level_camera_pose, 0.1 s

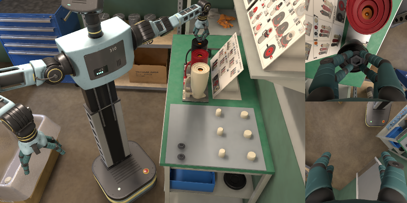R -424 792 495, 0 100 0, 81 0 58, 112, tips 19 -66 131, 19 66 131, -19 66 131, -19 -66 131. L 281 981 1523, -1 100 -2, -99 -1 -16, 13, tips 19 15 130, 19 -15 130, -19 -14 130, -19 15 130. Base. Camera 1284, -3 72 69, 100 4 0
R394698374500600500581500558112t500500500i500500500m500500500r500500500 L570745631499600498401499484013t500500500i500500500m500500500r500500500 B500500500

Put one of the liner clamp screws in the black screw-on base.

L572750638500600500405500468000t499492497i500513495m500511496r500487495
